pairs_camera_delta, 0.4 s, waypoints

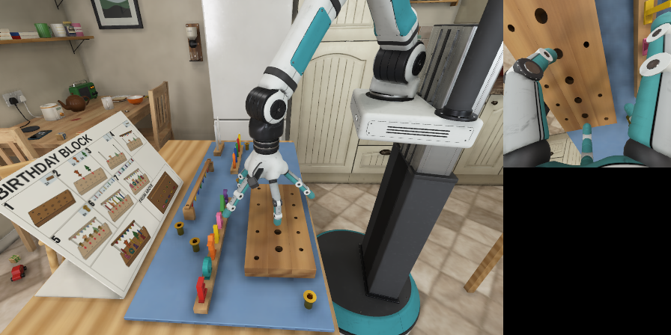R 37 86 626, 2 86 51, -29 -48 83, 143, tips 0 -80 147, 112 -37 129, 46 64 147, -47 64 147, -112 -37 129. Base. Camera 473, -2 -86 -51

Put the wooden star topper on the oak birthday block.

position x=-43 y=-4 z=-60 rotation rx=-0.4 ry=-21.9 rz=-13.0 grip=-29 thumb thumb_x=+0 thumb_y=+12 thumb_z=+0 index index_x=+0 index_y=+0 index_z=+0 middle middle_x=-10 middle_y=-14 middle_z=+0 ring ring_x=+10 ring_y=-14 ring_z=+0 little little_x=+0 little_y=+0 little_z=+0
